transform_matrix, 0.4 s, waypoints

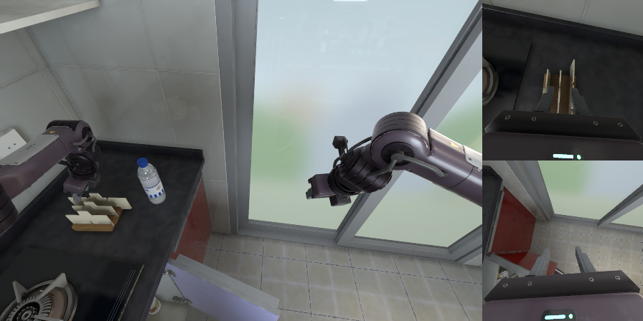R 497 -214 1053, 43 4 -90, 10 -100 0, 50. L 596 549 931, 2 50 -87, 100 -3 0, 35. Base. Head 0 44. Camera 139 1 1522, 72 0 -69, 0 -100 0
right matrix: 0.899 0.099 0.427 0.497 0.090 -0.995 0.042 -0.214 0.429 0.000 -0.903 1.053; gripper: 0.050
left matrix: 0.023 1.000 0.019 0.596 0.868 -0.030 0.496 0.549 0.497 0.005 -0.868 0.931; gripper: 0.035
base: 0.000 0.000 0.000
head: 0.000 0.760

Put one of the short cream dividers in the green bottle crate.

right matrix: 0.899 0.099 0.427 0.498 0.089 -0.995 0.043 -0.214 0.429 0.000 -0.903 1.053
left matrix: 0.010 1.000 0.008 0.591 0.865 -0.013 0.502 0.545 0.502 0.002 -0.865 0.897; gripper: 0.022
head: 0.001 0.760
